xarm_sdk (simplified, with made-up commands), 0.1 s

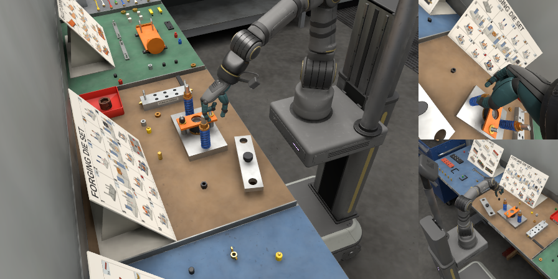R 452 100 175, -6 1 -100, 100 -3 -6, 17, tips 12 19 104, 13 60 106, 5 37 62. Base. Camera 692 847 825, -20 -70 -69, -94 33 -5
arm.set_servo_cartesian([452.0, 100.2, 175.0, -176.4, -0.4, 88.5])
arm.set_gripper_position(177)
arm.move_thumb(12.1, 18.9, 104.1)
arm.move_index(13.0, 59.8, 105.5)
arm.move_middle(5.0, 36.7, 61.8)
base.move(0.0, 0.0, 0.0)

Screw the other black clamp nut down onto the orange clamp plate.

arm.set_servo_cartesian([462.0, 112.7, 170.9, -177.1, -0.3, 108.5])
arm.set_gripper_position(180)
arm.move_thumb(11.7, 19.1, 104.1)
arm.move_index(12.9, 60.3, 105.5)
arm.move_middle(4.8, 37.1, 61.8)
base.move(0.0, 0.1, 0.0)
